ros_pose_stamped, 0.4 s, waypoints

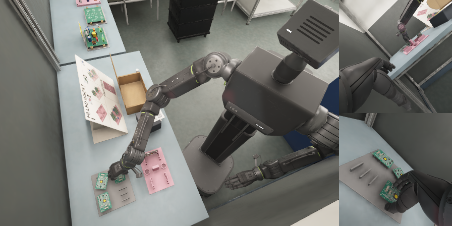R 584 -312 891, 0 0 -100, 88 -47 0, 47, tips 12 10 105, 17 69 105, 3 69 105, -10 70 102, -24 72 91. L 242 130 904, 37 -28 -88, -75 47 -47, 81, tips 13 10 103, 18 -89 104, 3 -90 105, -11 -90 102, -24 -88 86. Base. Camera 611 -51 1839, -43 -28 -86, -64 77 7
right_pose: {position: {x: 0.5835, y: -0.3120, z: 0.8907}, orientation: {x: -0.857, y: -0.515, z: 0.002, w: 0.001}}
right_gripper: {position: 0.0468}
right_thumb: {thumb_x: 0.0123, thumb_y: 0.0096, thumb_z: 0.1048}
right_index: {index_x: 0.0174, index_y: 0.0690, index_z: 0.1055}
right_middle: {middle_x: 0.0031, middle_y: 0.0692, middle_z: 0.1051}
right_ring: {ring_x: -0.0102, ring_y: 0.0696, ring_z: 0.1024}
right_little: {little_x: -0.0236, little_y: 0.0717, little_z: 0.0913}
left_pose: {position: {x: 0.2416, y: 0.1297, z: 0.9036}, orientation: {x: -0.465, y: 0.852, z: -0.219, w: 0.100}}
left_gripper: {position: 0.0806}
left_thumb: {thumb_x: 0.0127, thumb_y: 0.0103, thumb_z: 0.1033}
left_index: {index_x: 0.0177, index_y: -0.0891, index_z: 0.1042}
left_middle: {middle_x: 0.0033, middle_y: -0.0896, middle_z: 0.1052}
left_ring: {ring_x: -0.0105, ring_y: -0.0901, ring_z: 0.1021}
left_little: {little_x: -0.0236, little_y: -0.0879, little_z: 0.0857}
base: {forward: 0.0000, left: 0.0000, turn_left: 0.000}

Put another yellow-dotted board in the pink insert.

right_pose: {position: {x: 0.5905, y: -0.3156, z: 0.8810}, orientation: {x: -0.857, y: -0.515, z: 0.001, w: 0.001}}
right_gripper: {position: 0.0474}
right_thumb: {thumb_x: 0.0124, thumb_y: 0.0090, thumb_z: 0.1045}
right_index: {index_x: 0.0174, index_y: 0.0694, index_z: 0.1059}
right_middle: {middle_x: 0.0031, middle_y: 0.0693, middle_z: 0.1052}
right_ring: {ring_x: -0.0101, ring_y: 0.0692, ring_z: 0.1025}
left_pose: {position: {x: 0.2411, y: 0.1299, z: 0.9037}, orientation: {x: -0.465, y: 0.852, z: -0.221, w: 0.099}}
base: {forward: 0.0002, left: 0.0005, turn_left: 0.001}
